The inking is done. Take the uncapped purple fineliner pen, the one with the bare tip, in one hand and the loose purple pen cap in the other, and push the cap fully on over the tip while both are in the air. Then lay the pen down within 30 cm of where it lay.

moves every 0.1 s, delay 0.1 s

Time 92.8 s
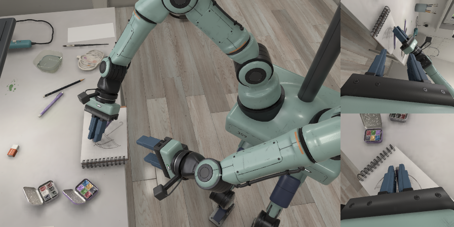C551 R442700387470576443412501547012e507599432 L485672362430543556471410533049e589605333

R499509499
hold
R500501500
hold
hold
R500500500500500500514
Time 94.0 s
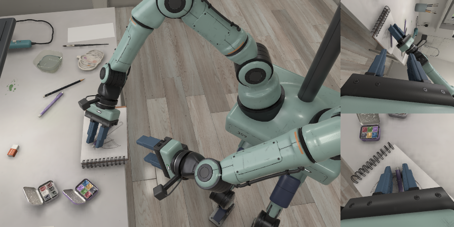C551 R441704386469576443412500547026e505601432 L485672363430543556471410533049e589605333

R504480507
R506470510500500500513
R508462514
R509457515500500500513
R509455517
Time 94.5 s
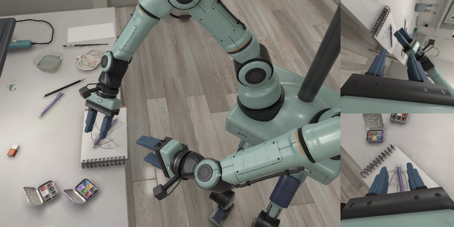C551 R444693390469576443412500547056e511595432 L485672363430543556471410533049e589605333

R508460514500500500503
R506469511
R504480507
hold
hold
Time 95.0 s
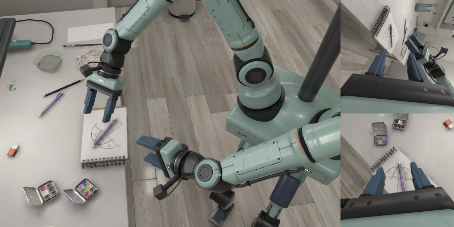C551 R446679395469576443412500548060e522587433 L485672363430543556471410533049e589605333

hold
R500500500
hold
hold
hold
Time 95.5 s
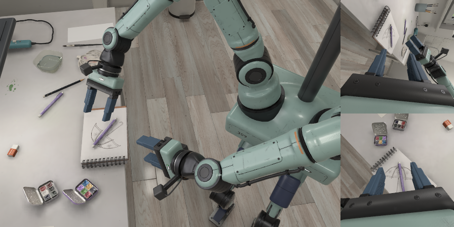C551 R447679395469576443412500548060e522587433 L485672363430543556471410533049e589605333

hold
hold
hold
hold
hold
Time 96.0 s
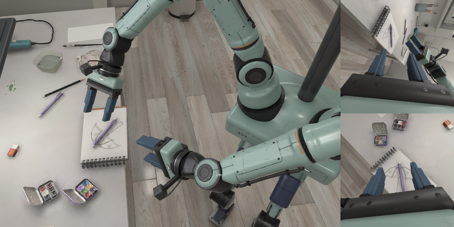C551 R447679395469576443412500548060e522587433 L485672363430543556471410533049e589605333

done
